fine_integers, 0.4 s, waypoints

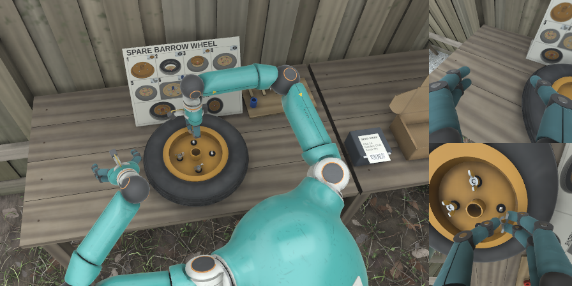R 518 -54 128, 0 0 -100, 92 -39 0, 5, tips 0 -9 145, 12 17 146, -12 9 146. L 543 230 199, 81 -11 -58, -14 -99 -1, 105, tips 0 62 145, 12 -60 147, -12 -60 147. Base. Camera -115 394 1246, 42 -36 -84, -64 -77 1
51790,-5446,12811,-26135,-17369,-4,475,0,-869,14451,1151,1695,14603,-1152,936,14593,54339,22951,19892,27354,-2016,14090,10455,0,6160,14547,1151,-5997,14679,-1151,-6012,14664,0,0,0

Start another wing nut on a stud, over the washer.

51918,-4966,12136,-25699,-18050,-106,0,0,-269,14251,1151,1195,14403,-1152,336,14393,54328,22845,19886,27348,-2074,14023,10518,0,6181,14499,1151,-6064,14670,-1152,-5991,14666,14,-32,5
